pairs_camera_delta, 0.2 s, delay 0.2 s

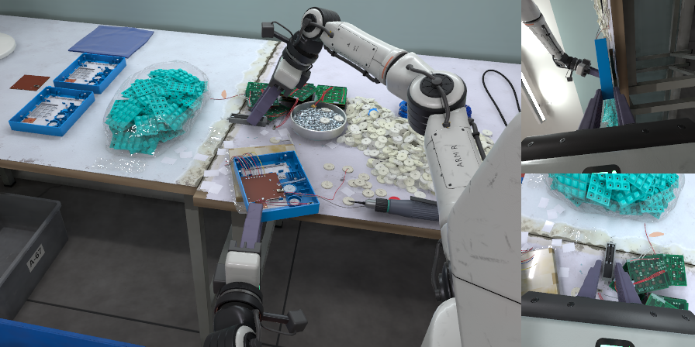R -11 -135 1115, -50 60 62, 21 -61 76, 29. L -9 76 848, 11 -62 78, -1 78 62, 24. Camera 625, 1 -77 -63

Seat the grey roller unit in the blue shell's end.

R: position x=+1 y=+1 z=+1 grip=-15 | L: position x=+0 y=+0 z=+0 rotation rx=+0.3 ry=+0.1 rz=-0.1 grip=-10
